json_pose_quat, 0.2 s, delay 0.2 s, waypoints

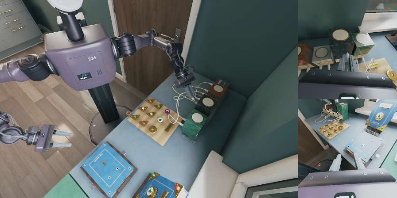R 383 -191 166, 22 79 -58, 96 -27 0, 40. L 401 485 179, 77 15 -62, 19 -98 0, 12. Base. Camera 769 46 835, -54 25 -80, 41 91 0
{"right": {"position": [0.383, -0.191, 0.166], "rotation": [0.280, -0.707, -0.536, -0.366], "gripper": 0.040}, "left": {"position": [0.401, 0.485, 0.179], "rotation": [0.041, -0.897, -0.085, -0.431], "gripper": 0.012}, "base": [0.000, 0.000, 0.000]}

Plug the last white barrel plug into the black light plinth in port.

{"right": {"position": [0.383, -0.191, 0.167], "rotation": [0.281, -0.707, -0.537, -0.366]}, "left": {"position": [0.393, 0.486, 0.093], "rotation": [0.098, -0.866, -0.183, -0.454], "gripper": 0.000}, "base": [0.000, 0.000, 0.001]}
